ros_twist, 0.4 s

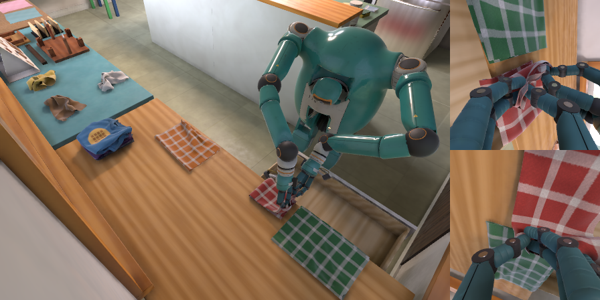R 584 105 848, 24 24 -94, -95 -14 -28, 0, tips 0 -1 141, 12 7 145, -12 9 146. L 502 113 847, 75 -3 -66, 62 -28 73, 0, tips 0 4 142, 12 -7 144, -12 -6 145. Base. Camera 1135 284 1761, -51 -43 -74, -65 76 0

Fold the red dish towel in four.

right_twist: {linear: {x: -0.001, y: 0.002, z: -0.006}, angular: {x: 0.01, y: 0.01, z: -0.03}}
right_gripper: {position: 0.000}
right_thumb: {thumb_x: 0.000, thumb_y: 0.000, thumb_z: 0.000}
right_index: {index_x: 0.000, index_y: 0.000, index_z: 0.000}
right_middle: {middle_x: 0.000, middle_y: 0.000, middle_z: 0.000}
left_twist: {linear: {x: 0.002, y: 0.004, z: -0.006}, angular: {x: -0.03, y: 0.02, z: 0.04}}
left_gripper: {position: 0.000}
left_thumb: {thumb_x: 0.000, thumb_y: 0.000, thumb_z: 0.000}
left_index: {index_x: 0.000, index_y: 0.000, index_z: 0.000}
left_middle: {middle_x: 0.000, middle_y: 0.000, middle_z: 0.000}
cmd_vel: {linear: {x: 0.000, y: 0.000}, angular: {z: 0.000}}
